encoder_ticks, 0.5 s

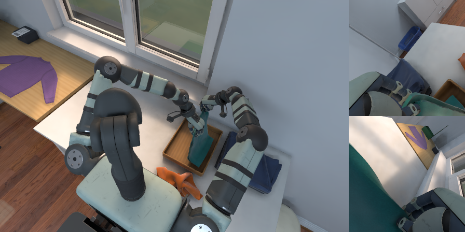R joints 118 6 31 62 -10 -51 -75, 600 -20 241, 7 0 -100, 1 100 0, 0, tips 15 42 100, 19 50 106, 4 48 105, -11 42 102. L joints 130 17 48 104 11 -28 -76, 443 -30 248, 0 0 -100, -1 100 0, 1, tips 16 -37 102, 18 -52 106, 6 -48 105, -11 -44 103. Torso joints 747. Base. Camera -53 -147 1028, 55 25 -80, 49 -87 7
3391,2121,2396,2749,1937,1468,1192,0,15,42,100,19,50,106,4,48,105,-11,42,102,3527,2238,2597,3230,2178,1734,1188,1,16,-37,102,18,-52,106,6,-48,105,-11,-44,103,747,0,0,2048

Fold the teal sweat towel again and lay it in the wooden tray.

3325,2070,2401,2712,1940,1515,1194,0,19,69,80,16,23,92,4,35,98,-11,42,102,3487,2286,2530,3271,2154,1781,1107,0,19,-69,79,16,-22,91,4,-36,98,-11,-43,102,747,0,0,2048
